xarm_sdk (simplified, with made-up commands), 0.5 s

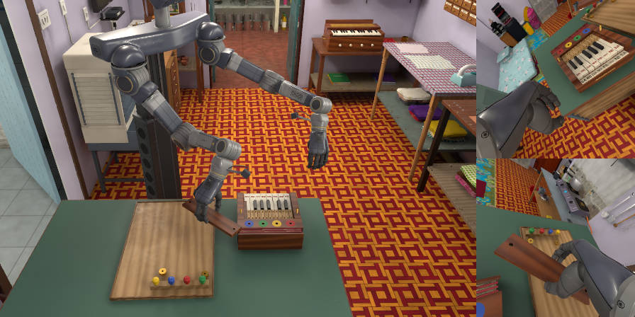R 555 -283 982, 0 0 -100, 2 -100 0, 46, tips 15 15 124, 24 76 125, 6 76 125, -10 42 56, -22 42 51. L 647 198 991, -13 5 -99, -64 76 12, 20, tips 15 -29 124, 21 -64 125, 4 -64 126, -12 -65 122, -28 -67 109. Base. Camera 1282 -954 1890, -55 62 -56, 75 67 0
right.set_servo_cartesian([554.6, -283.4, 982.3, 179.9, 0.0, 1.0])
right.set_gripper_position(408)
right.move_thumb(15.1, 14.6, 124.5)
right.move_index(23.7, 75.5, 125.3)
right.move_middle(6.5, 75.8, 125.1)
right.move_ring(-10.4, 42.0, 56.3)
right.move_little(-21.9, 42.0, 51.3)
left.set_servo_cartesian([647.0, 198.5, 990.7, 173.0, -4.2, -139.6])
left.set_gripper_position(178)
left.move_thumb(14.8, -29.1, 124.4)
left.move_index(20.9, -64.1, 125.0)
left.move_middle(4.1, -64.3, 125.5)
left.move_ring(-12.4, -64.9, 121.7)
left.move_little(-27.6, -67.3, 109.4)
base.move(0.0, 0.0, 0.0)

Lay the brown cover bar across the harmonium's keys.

right.set_servo_cartesian([603.8, -179.9, 982.5, 180.0, -0.2, 21.4])
right.set_gripper_position(276)
right.move_thumb(17.2, 44.0, 117.5)
right.move_index(21.8, 59.9, 122.2)
right.move_middle(5.4, 61.2, 121.0)
right.move_ring(-10.7, 42.2, 56.1)
right.move_little(-21.2, 41.1, 52.0)
left.set_servo_cartesian([646.9, 198.8, 990.5, 173.0, -4.2, -139.6])
left.set_gripper_position(174)
left.move_thumb(14.6, -29.7, 124.8)
left.move_index(20.9, -64.3, 125.1)
left.move_middle(4.2, -65.0, 124.9)
left.move_little(-27.6, -67.4, 109.4)
base.move(0.0, 0.2, 0.0)
